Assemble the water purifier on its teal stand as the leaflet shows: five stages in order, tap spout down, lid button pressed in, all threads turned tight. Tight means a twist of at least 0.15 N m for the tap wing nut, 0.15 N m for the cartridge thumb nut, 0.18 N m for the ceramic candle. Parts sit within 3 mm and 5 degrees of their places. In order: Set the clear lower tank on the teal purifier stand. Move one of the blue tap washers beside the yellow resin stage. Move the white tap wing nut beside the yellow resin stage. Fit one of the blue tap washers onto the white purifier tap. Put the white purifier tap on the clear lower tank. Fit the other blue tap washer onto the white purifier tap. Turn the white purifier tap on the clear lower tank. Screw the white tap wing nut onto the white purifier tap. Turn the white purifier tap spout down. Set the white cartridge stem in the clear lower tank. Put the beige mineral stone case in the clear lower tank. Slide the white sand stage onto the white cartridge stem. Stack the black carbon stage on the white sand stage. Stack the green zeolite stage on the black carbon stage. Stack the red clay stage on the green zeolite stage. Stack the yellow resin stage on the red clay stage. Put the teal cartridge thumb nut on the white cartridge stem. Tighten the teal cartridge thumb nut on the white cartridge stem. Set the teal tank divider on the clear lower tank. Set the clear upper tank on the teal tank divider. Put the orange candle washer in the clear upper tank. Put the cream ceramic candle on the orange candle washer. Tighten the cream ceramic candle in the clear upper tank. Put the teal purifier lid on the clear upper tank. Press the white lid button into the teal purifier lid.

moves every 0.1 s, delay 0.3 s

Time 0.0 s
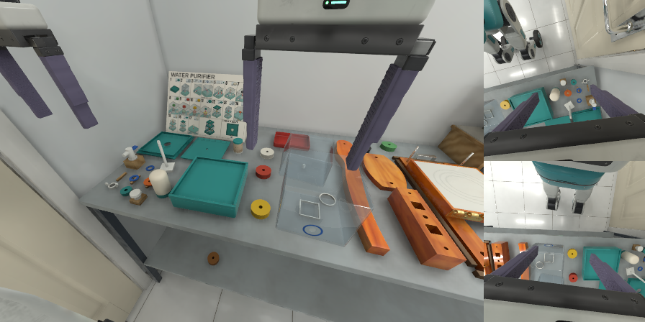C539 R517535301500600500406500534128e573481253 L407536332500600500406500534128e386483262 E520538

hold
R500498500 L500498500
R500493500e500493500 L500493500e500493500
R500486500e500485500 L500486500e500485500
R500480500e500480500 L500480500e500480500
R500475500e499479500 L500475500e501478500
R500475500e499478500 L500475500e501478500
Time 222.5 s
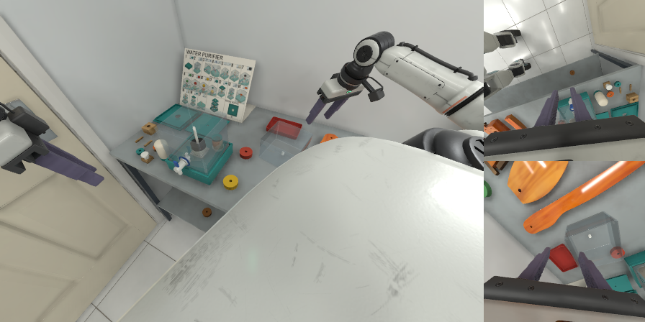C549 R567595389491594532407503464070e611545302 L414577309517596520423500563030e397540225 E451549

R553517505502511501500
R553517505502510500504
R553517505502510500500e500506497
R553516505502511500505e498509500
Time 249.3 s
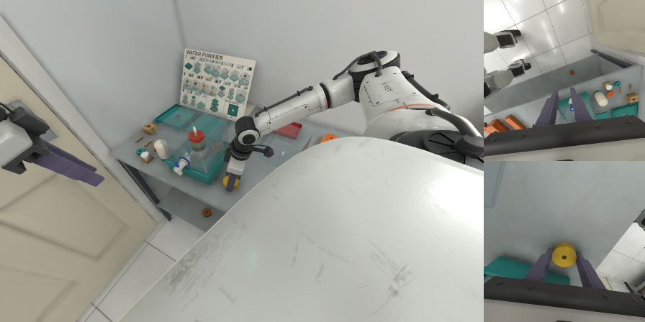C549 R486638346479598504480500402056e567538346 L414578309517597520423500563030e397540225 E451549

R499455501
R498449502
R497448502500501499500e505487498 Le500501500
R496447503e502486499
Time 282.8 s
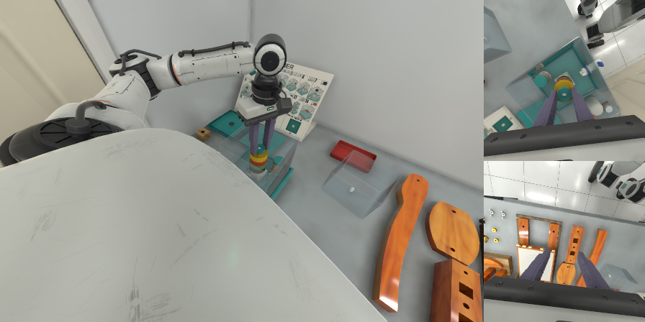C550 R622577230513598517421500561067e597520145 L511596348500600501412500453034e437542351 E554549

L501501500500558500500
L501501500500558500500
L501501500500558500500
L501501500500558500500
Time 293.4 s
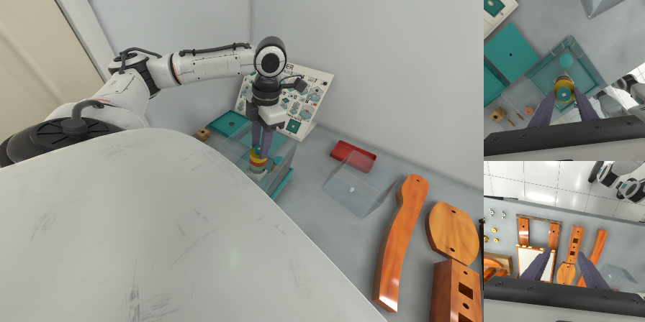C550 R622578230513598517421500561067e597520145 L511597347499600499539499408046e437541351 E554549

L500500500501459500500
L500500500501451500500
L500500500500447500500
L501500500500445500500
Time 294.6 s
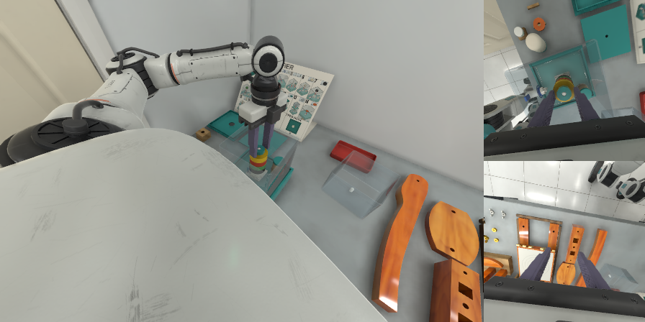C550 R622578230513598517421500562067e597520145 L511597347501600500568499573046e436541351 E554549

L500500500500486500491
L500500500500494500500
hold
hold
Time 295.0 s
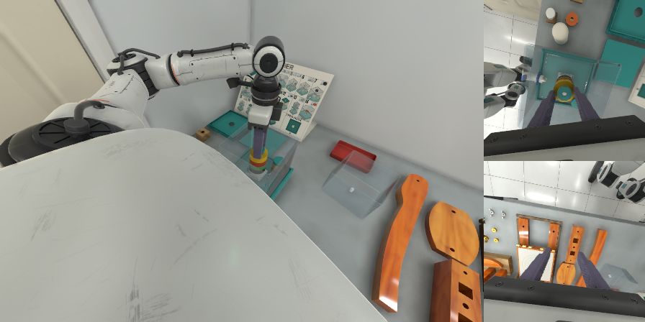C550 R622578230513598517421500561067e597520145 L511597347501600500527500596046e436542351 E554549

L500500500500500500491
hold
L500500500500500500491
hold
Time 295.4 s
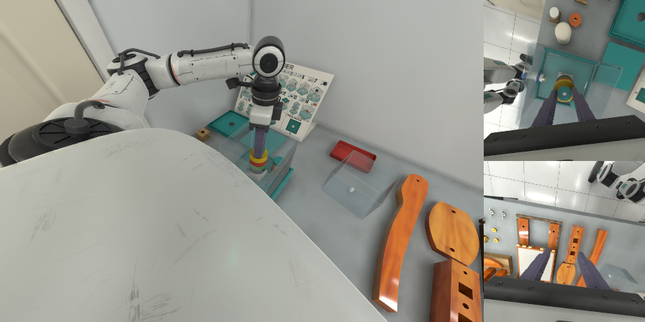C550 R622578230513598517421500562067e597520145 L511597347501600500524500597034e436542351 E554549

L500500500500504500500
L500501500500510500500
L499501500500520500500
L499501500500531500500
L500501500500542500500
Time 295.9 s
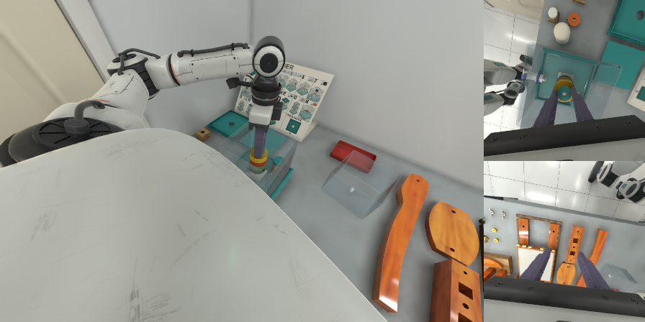C550 R622578230513598517421500562067e597520145 L511597348501600500528500596033e436542351 E554549

L500501500500551500500
L500501501500556500500
L500501501500557499500
L500501500500558499500e500496500
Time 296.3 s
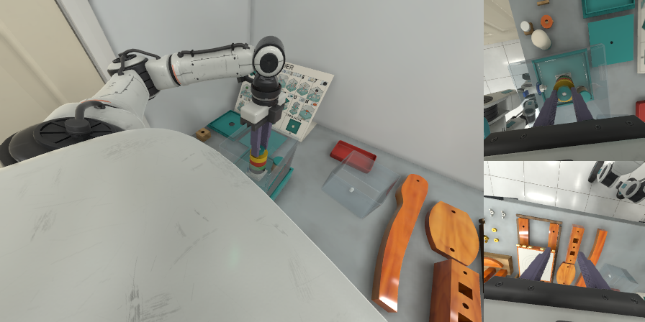C550 R622578230513598517421500562067e597520145 L511597347500600499573500568033e436542351 E554549

L500501500500558499500
L500501501500558500500
L501501501499558500500
L501501500499554499500
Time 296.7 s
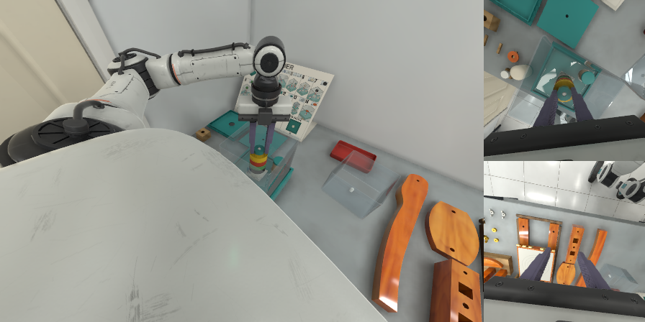C550 R622578230513598517421500562067e597520145 L511597347500600499599500488033e437541351 E554549

L500501500500548499500
L500501500500538499500
L501501500499526500500
L501501500499515500500
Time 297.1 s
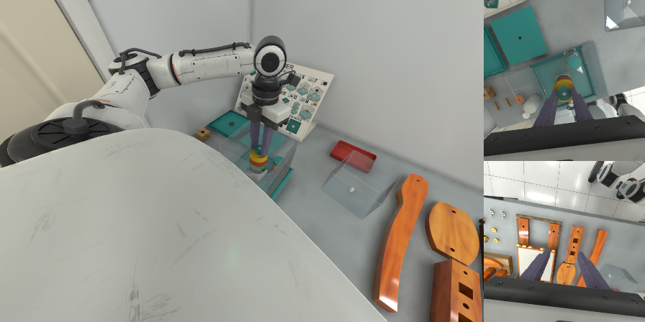C550 R622578230513598517421500562067e597520145 L510597348499600499558500419033e437541351 E554549

L501501499500507500500
hold
hold
hold
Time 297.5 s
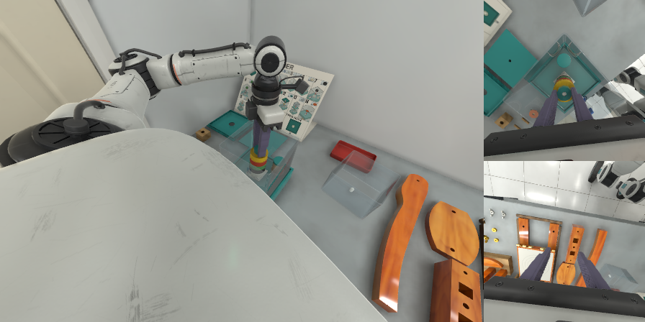C550 R622578230513598517421500561067e597520145 L510597348499600500527500404033e437542351 E554549

L501501500499499500514
hold
hold
hold
hold
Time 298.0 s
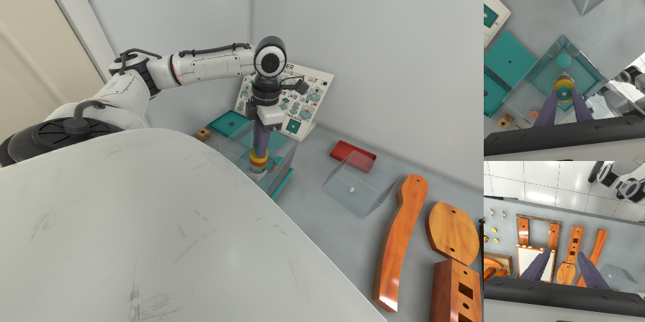C550 R622578230513598517421500561067e597520145 L511597348499600500526500404033e437542351 E554549

hold
L500500500500497500500
L500500500500491500500
L500499500500482500500
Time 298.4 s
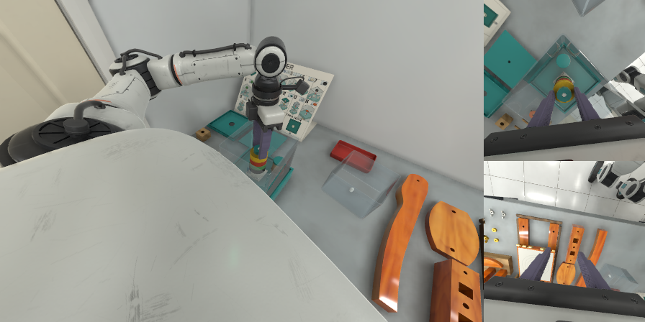C550 R622578230513598517421500561067e597520145 L511597348499600499527500404047e437542351 E554549

L501499500500472500500
L501500500500463500500
L500500500500455500500e500496500
L500500500501450500500
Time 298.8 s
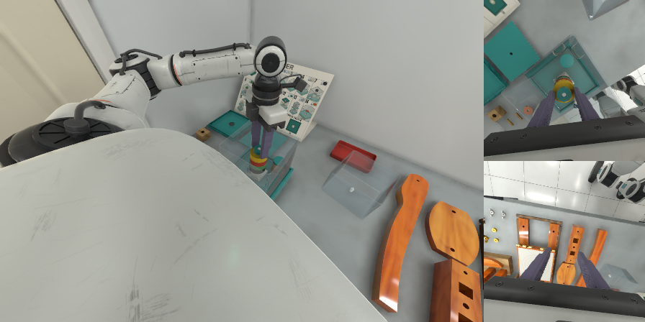C550 R622578230513598517421500561067e597520145 L511597348499600499545499411047e437542351 E554549

L500499500501449500500
L500500500500448500500
L500500500500447500500
L500500500500447500500
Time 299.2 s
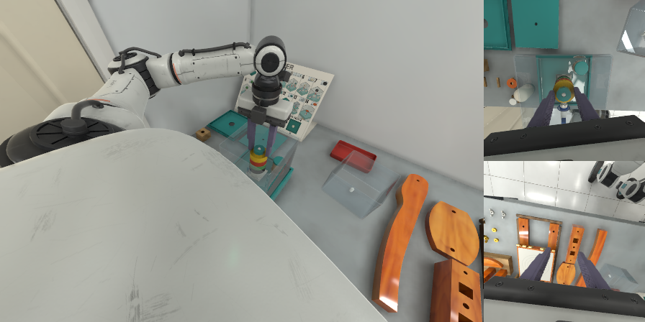C550 R622578230513598517421500562067e597520145 L511597348500600499592500460047e437541351 E554549

L500500500500448500500
L500500500500448500500
L500500500500447500500
L500500501500447500500
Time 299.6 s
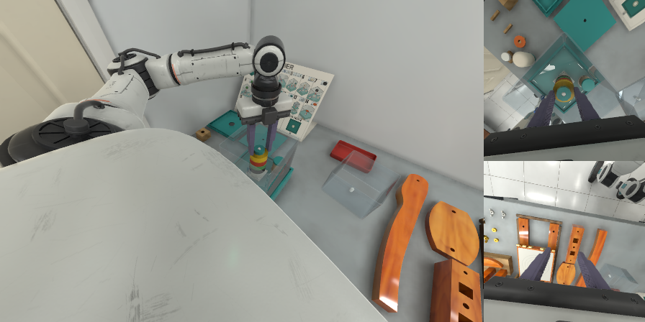C550 R622578230513598517421500562067e597520145 L511597348501600499592500538047e436542351 E554549

L500500501500448501500e501497501
L500500500500453501500
L501500500500459500500
L500500499500468500500
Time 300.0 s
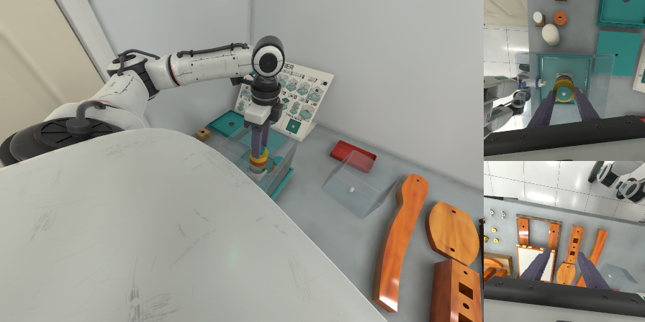C550 R622578230513598517421500561067e597520145 L511597348501600500537500593047e436542351 E554549

L500500500500478500500
L500500500500487500491
hold
L500500500500499500500
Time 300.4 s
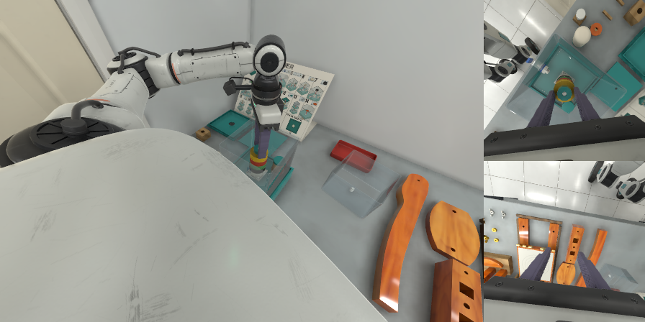C550 R622577230513598517421500561067e597520145 L511596348501600500486500599047e437541351 E554549

hold
L500500500500500500491
hold
L500500500500500500491
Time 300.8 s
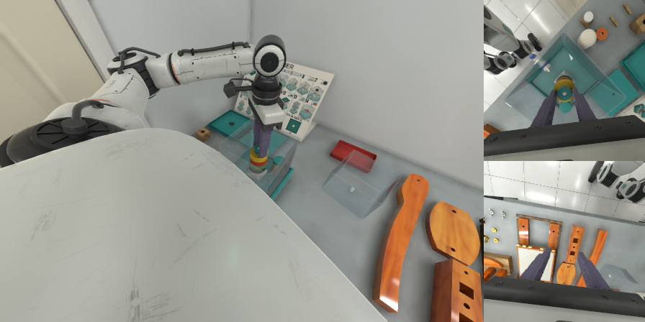C550 R622577230513598517421500561067e597520145 L511596348501600500474500597038e437541351 E554549

hold
L500501500500503500500
L499501500500509500500
L499501500500518500500
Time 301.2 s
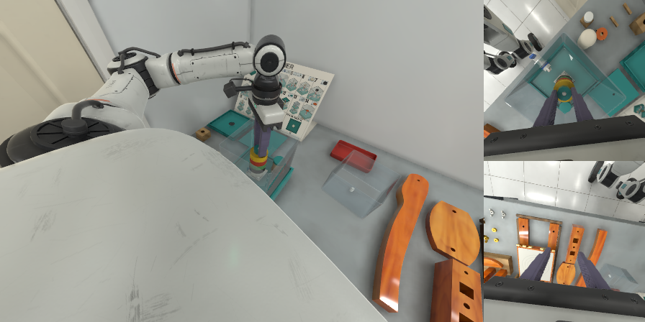C550 R622577230513598517421500561067e597520145 L511596348501600500474500597033e437541351 E554549

L499501499500528500500
L499501500500538500500
L499501500500546500500
L499501500500551500500
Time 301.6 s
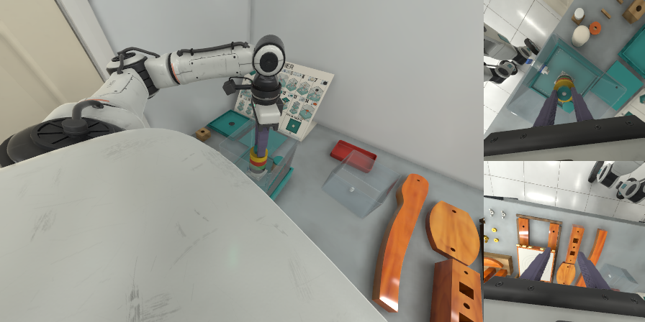C550 R622577230513598517421500561067e597520145 L511596348501600500494500600033e436541351 E554549

L500501500500554500500
L500501500500554500500
L500501500500552500500
L500501501500547500500e499498500
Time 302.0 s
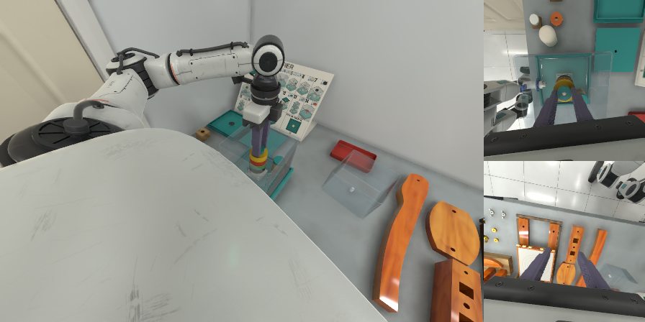C550 R622577230513598517421500561067e597520145 L511596348501600500561500579033e436541351 E554549

L500501501500540500500
L500501500500534500500
L500501500500531500500
L501501500500530500500
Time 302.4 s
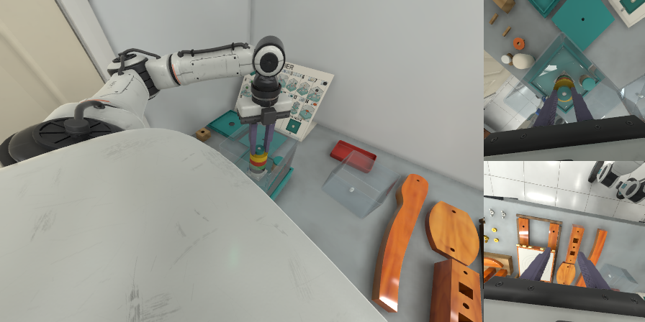C550 R622578230513598517421500561067e597520145 L511597348500600499597500525033e436542351 E554549

L501501500500530500500
L501501500500530499500
L501501500500531499500
L501501500499528500500
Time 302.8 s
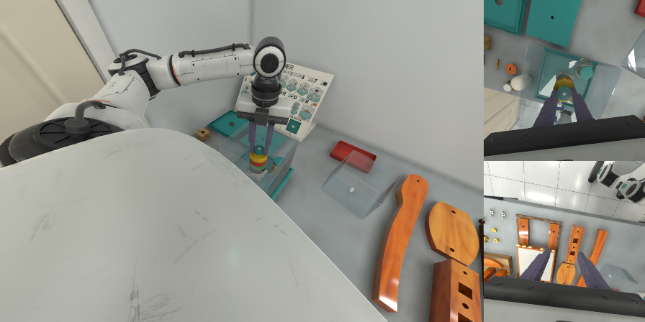C550 R622578230513598517421500562067e597520145 L511597348500600499597500476033e437542351 E554549

L501501500499521500500
L501501500500514499500
hold
hold
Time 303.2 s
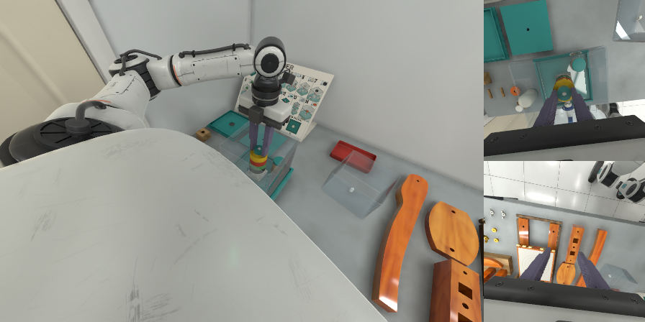C550 R622578230513598517421500562067e597520145 L510597348499600499578500438033e437542351 E554549

hold
L501501499500506500500
L501501499500511500500
L500501499499514500500
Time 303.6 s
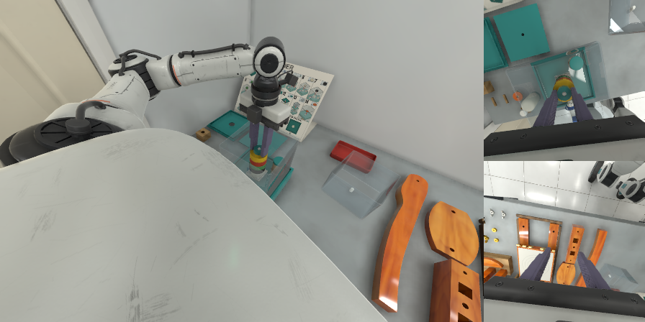C550 R622578230513598517421500562067e597520145 L510597348499600499570500429033e437542351 E554549

L500501499499515500500
L500501499499510500500
hold
hold
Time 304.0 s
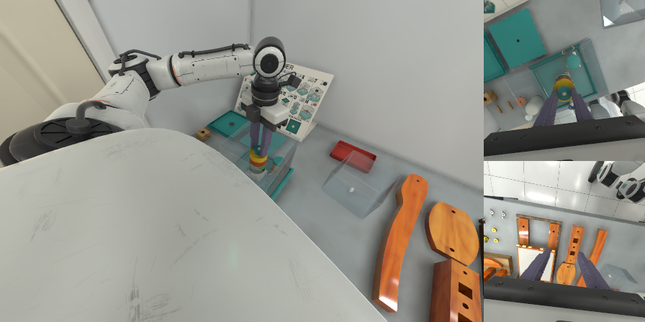C550 R622578230513598517421500562067e597520145 L510597348499600500558500419033e437542351 E554549

L501501499499507500500
L500501499499512500500
L500501499499514500500e498497500
L500501499499514500500
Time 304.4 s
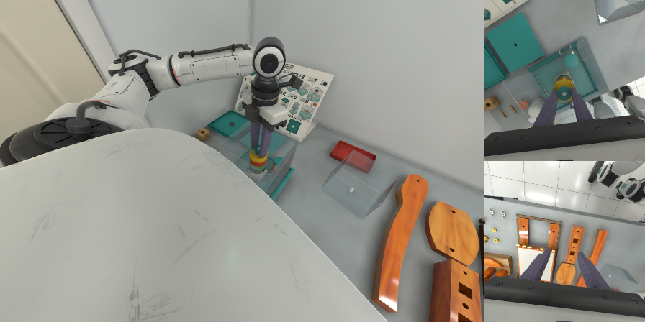C550 R622578230513598517421500561067e597520145 L510597348499600500553500415033e437542351 E554549

L501501499499510500500
hold
hold
L500501499499501500514
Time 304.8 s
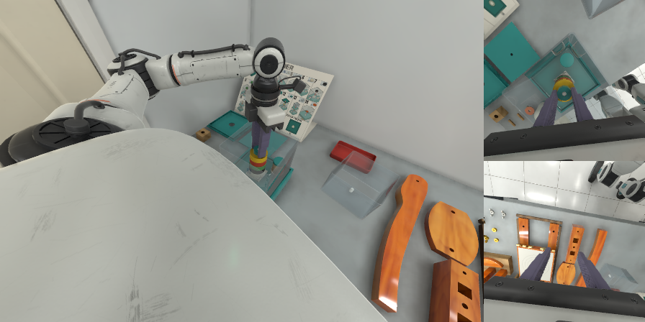C550 R622578230513598517421500561067e597520145 L510597348499600500537500407033e436542351 E554549

hold
hold
hold
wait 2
L501500500500499500500
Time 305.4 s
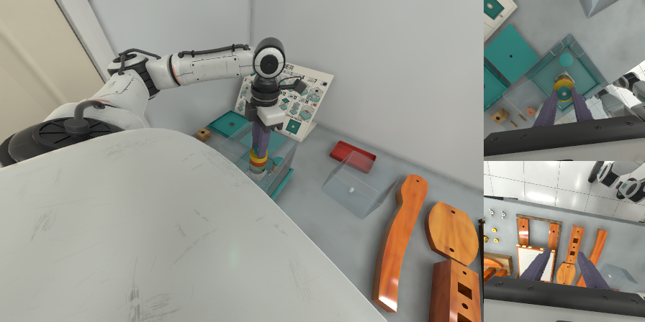C550 R622578230513598517421500562067e597520145 L510597348499600500535500406036e436542351 E554549

L501499500500495500500
L501499501500489500500
L501499501500481500500
L501500501500474500500
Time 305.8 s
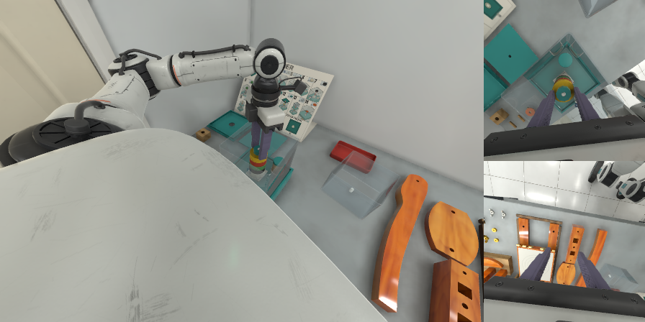C550 R622578230513598517421500562067e597520145 L510598347499600499536500407047e437542351 E554549

L501500501500471500500
L500500500501472500500
L500500500501478500500
L500500500500485500491
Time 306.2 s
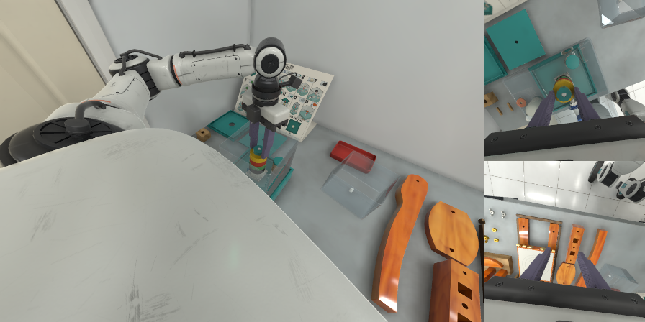C550 R622578230513598517421500562067e597520145 L511597348499600499563499423047e437542351 E554549

L500500500500493500500
L500500500500498500500
hold
L500500500500500500491
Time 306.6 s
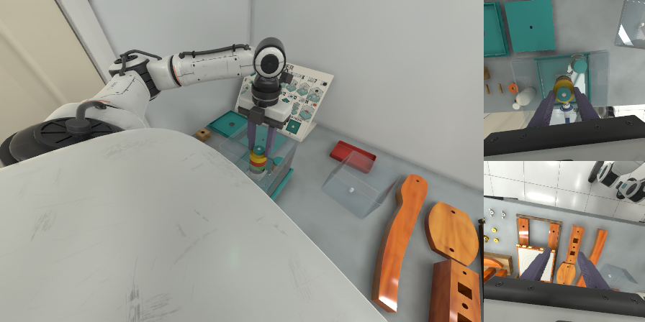C550 R622578230513598517421500562067e597520145 L511597348500600499582500443047e437542351 E554549

hold
L500500500500501500500
L500500499500506500500
L500501499500511500491
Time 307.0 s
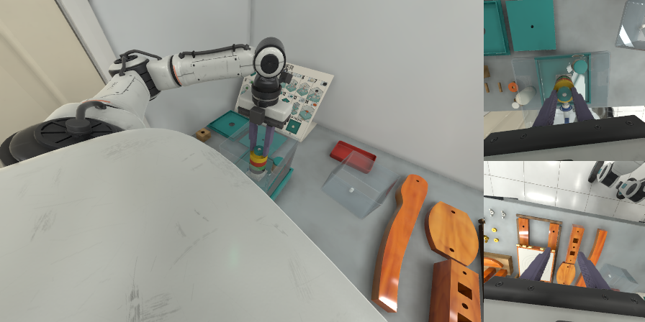C550 R622578230513598517421500561067e597520145 L511597348500600499584500445035e437542351 E554549

L500501499500514500500
L500501499500514500500
L500501499500510500500
hold
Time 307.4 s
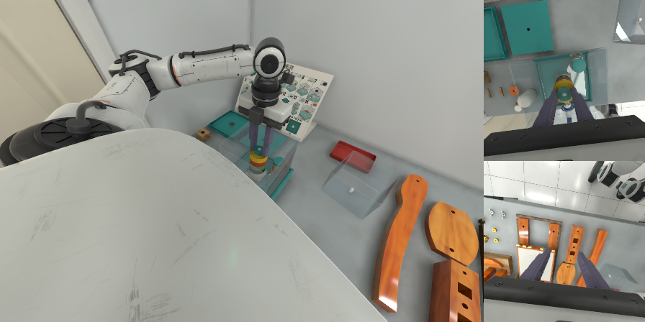C550 R622578230513598517421500562067e597520145 L511597348500600499578500437035e437542351 E554549

hold
L500501500500507500500
L500501500500513500500
L500501500500515500500
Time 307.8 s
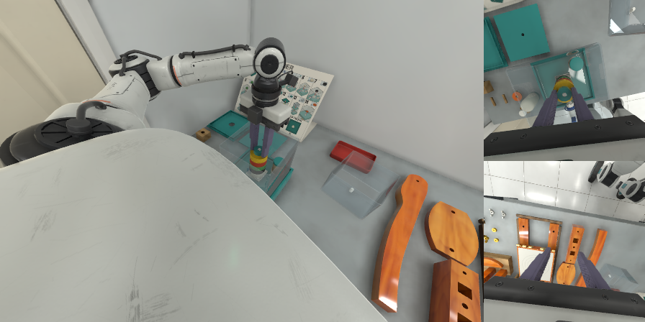C550 R622578230513598517421500561067e597520145 L511597348500600499571500430035e437542351 E554549

L500501500500514500500
L500501500500510500500
hold
hold
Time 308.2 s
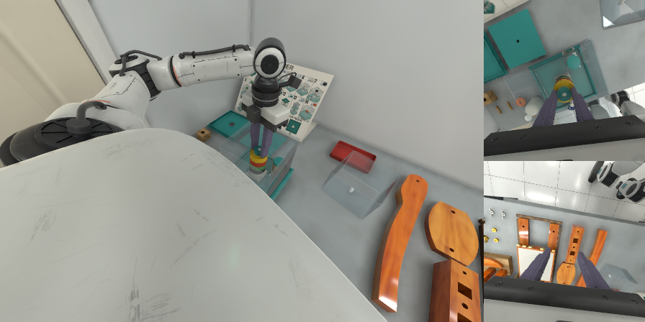C550 R622578230513598517421500562067e597520145 L511597348500600500559500419035e437542351 E554549

L500501500499501500515
hold
hold
hold
